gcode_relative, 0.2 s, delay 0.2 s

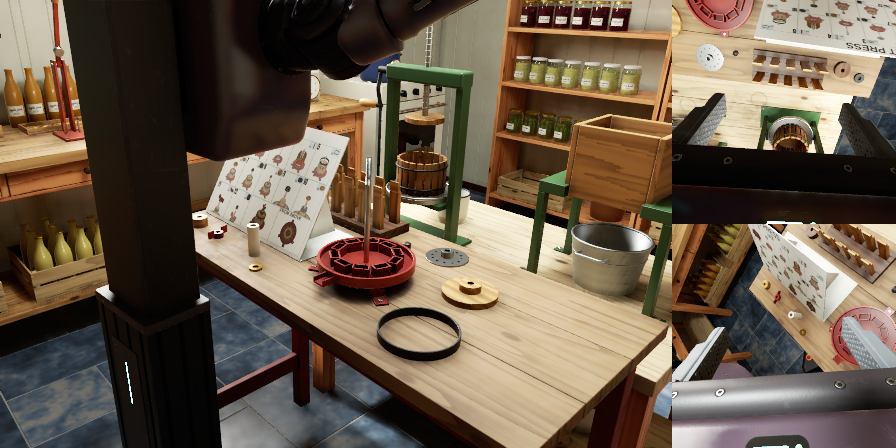R 359 -54 543, 8 67 -74, 60 -62 -50, 110. L 484 151 515, -1 -2 -100, 4 100 -2, 110. Base. Camera -487 -757 564, 67 64 -38, 69 -73 1

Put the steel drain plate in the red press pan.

T1 G91 G1 X18.1 Y-6.8 Z-46.4 A-0.6 B-3.0 C2.3 S72.8
T2 G91 G1 X-24.2 Y6.6 Z-45.8 A-5.5 B-1.0 C-13.0 S60.8
